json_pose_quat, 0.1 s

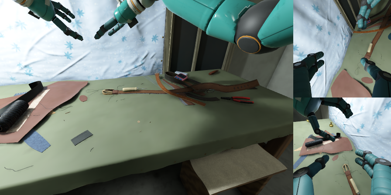R 754 -11 296, 50 68 -54, 85 -49 16, 65, tips 0 -41 146, 12 40 147, -12 40 147. L 809 100 315, 65 -56 -52, -74 -31 -60, 92, tips 0 55 145, 12 -54 147, -12 -54 147. Camera 171 -23 333, 84 -22 -49, -25 -97 0
{"right": {"position": [0.754, -0.011, 0.296], "rotation": [0.177, -0.740, -0.470, -0.447], "gripper": 0.065, "thumb": [0.000, -0.041, 0.146], "index": [0.012, 0.040, 0.147], "middle": [-0.012, 0.040, 0.147]}, "left": {"position": [0.809, 0.100, 0.315], "rotation": [0.017, -0.643, 0.589, -0.490], "gripper": 0.092, "thumb": [0.000, 0.055, 0.145], "index": [0.012, -0.054, 0.147], "middle": [-0.012, -0.054, 0.147]}}

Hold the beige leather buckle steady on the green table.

{"right": {"position": [0.755, -0.011, 0.269], "rotation": [0.177, -0.740, -0.470, -0.448], "thumb": [0.000, -0.042, 0.146], "index": [0.012, 0.041, 0.147], "middle": [-0.012, 0.041, 0.147]}, "left": {"position": [0.809, 0.100, 0.288]}}
